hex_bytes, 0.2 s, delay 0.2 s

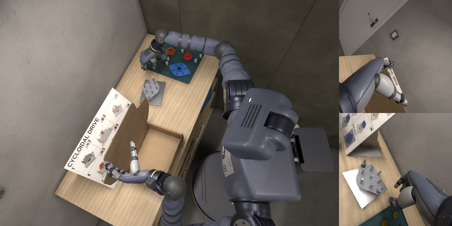R -229 1067 746, 0 100 0, -96 0 -27, 17, tips 16 25 125, 14 71 124, 6 43 74, -10 40 66, -21 39 60. L -254 749 180, -51 5 86, 82 -27 51, 96, tips 15 12 123, 21 -106 124, 4 -106 125, -13 -107 122, -28 -104 102. Base. Camera 1198, -10 91 40, 99 11 0

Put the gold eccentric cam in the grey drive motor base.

77A7D88328028009D5D44800800800800800800800800800800800800800800800800800800800800800000800800800800800800800800800800800800800800800800800800
